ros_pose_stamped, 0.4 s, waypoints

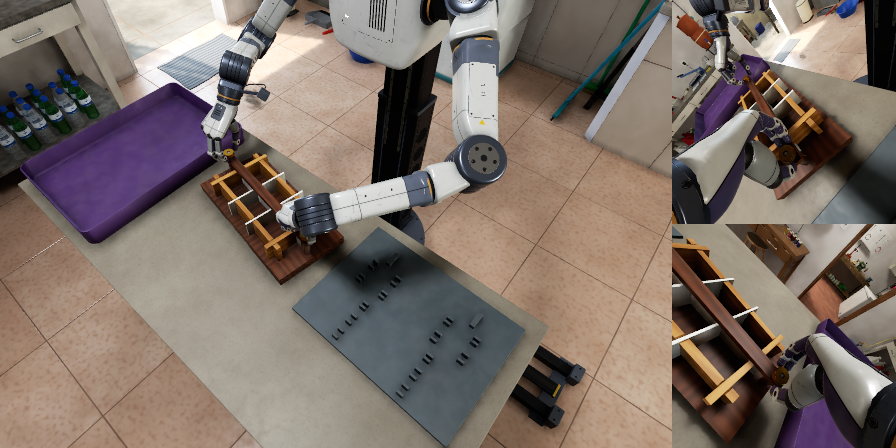R 473 -192 110, -1 -1 -100, 99 13 -1, 31, tips 16 24 124, 23 70 126, 7 70 125, -10 40 58, -22 40 52. L 534 158 110, 0 0 -100, 35 94 0, 31, tips 14 -23 124, 24 -69 125, 6 -69 125, -10 -42 56, -22 -42 51. Base. Camera 907 588 905, -44 -40 -80, -66 75 -1
right_pose: {position: {x: 0.4727, y: -0.1921, z: 0.1098}, orientation: {x: 0.659, y: 0.752, z: -0.006, w: 0.001}}
right_gripper: {position: 0.0311}
right_thumb: {thumb_x: 0.0155, thumb_y: 0.0242, thumb_z: 0.1243}
right_index: {index_x: 0.0231, index_y: 0.0701, index_z: 0.1256}
right_middle: {middle_x: 0.0066, middle_y: 0.0705, middle_z: 0.1254}
right_ring: {ring_x: -0.0098, ring_y: 0.0404, ring_z: 0.0582}
right_little: {little_x: -0.0217, little_y: 0.0402, little_z: 0.0524}
left_pose: {position: {x: 0.5344, y: 0.1581, z: 0.1102}, orientation: {x: 0.177, y: 0.984, z: 0.002, w: 0.001}}
left_gripper: {position: 0.0306}
left_thumb: {thumb_x: 0.0138, thumb_y: -0.0234, thumb_z: 0.1237}
left_index: {index_x: 0.0237, index_y: -0.0689, index_z: 0.1252}
left_middle: {middle_x: 0.0060, middle_y: -0.0691, middle_z: 0.1250}
left_ring: {ring_x: -0.0099, ring_y: -0.0421, ring_z: 0.0558}
left_little: {little_x: -0.0218, little_y: -0.0416, little_z: 0.0506}
base: {forward: 0.0000, left: 0.0000, turn_left: 0.000}

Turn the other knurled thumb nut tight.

right_pose: {position: {x: 0.4729, y: -0.1926, z: 0.1106}, orientation: {x: 0.284, y: 0.959, z: -0.001, w: 0.001}}
right_gripper: {position: 0.0317}
right_thumb: {thumb_x: 0.0145, thumb_y: 0.0230, thumb_z: 0.1243}
right_index: {index_x: 0.0231, index_y: 0.0707, index_z: 0.1255}
right_middle: {middle_x: 0.0066, middle_y: 0.0706, middle_z: 0.1253}
right_ring: {ring_x: -0.0098, ring_y: 0.0404, ring_z: 0.0642}
right_little: {little_x: -0.0214, little_y: 0.0391, little_z: 0.0575}
left_pose: {position: {x: 0.5344, y: 0.1588, z: 0.1114}, orientation: {x: -0.249, y: 0.968, z: 0.000, w: 0.001}}
left_gripper: {position: 0.0315}
left_thumb: {thumb_x: 0.0140, thumb_y: -0.0231, thumb_z: 0.1235}
left_index: {index_x: 0.0237, index_y: -0.0690, index_z: 0.1252}
left_middle: {middle_x: 0.0060, middle_y: -0.0692, middle_z: 0.1250}
left_ring: {ring_x: -0.0099, ring_y: -0.0411, ring_z: 0.0618}
left_little: {little_x: -0.0208, little_y: -0.0395, little_z: 0.0556}
base: {forward: 0.0000, left: 0.0001, turn_left: 0.000}
